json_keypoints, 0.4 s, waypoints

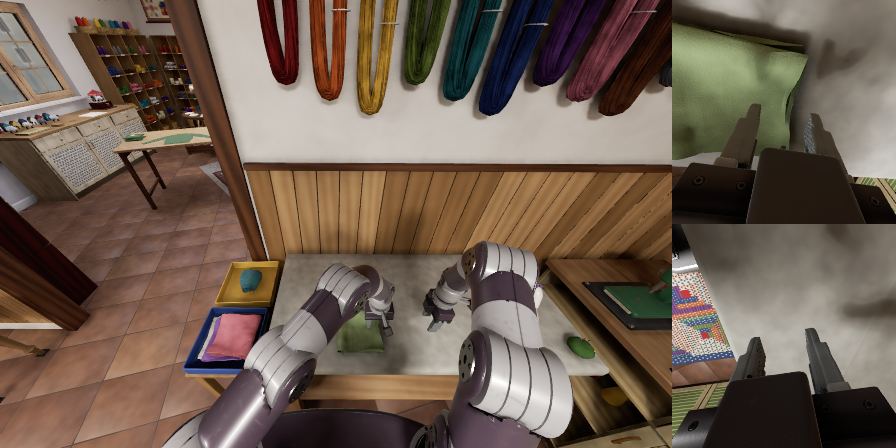R 434 -319 969, -1 6 -100, 100 0 -1, 46. L 456 -146 912, 5 -6 -100, -3 -100 6, 50. Base. Camera 41 8 1717, 78 0 -63, 0 -100 0
{"right": {"points": [435.0, -326.1, 1089.0, 400.9, -319.4, 969.5, 466.7, -319.0, 968.8]}, "left": {"points": [450.1, -138.1, 1031.9, 454.7, -180.4, 914.4, 456.8, -110.9, 910.1]}, "base": [0.0, 0.0, 0.000]}

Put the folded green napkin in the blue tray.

{"right": {"points": [435.1, -325.3, 1089.2, 401.1, -318.7, 969.7, 466.9, -318.4, 969.1]}, "left": {"points": [460.7, 0.3, 1031.7, 458.4, -41.9, 914.1, 460.4, 27.6, 909.7]}, "base": [-0.2, -0.1, 0.000]}
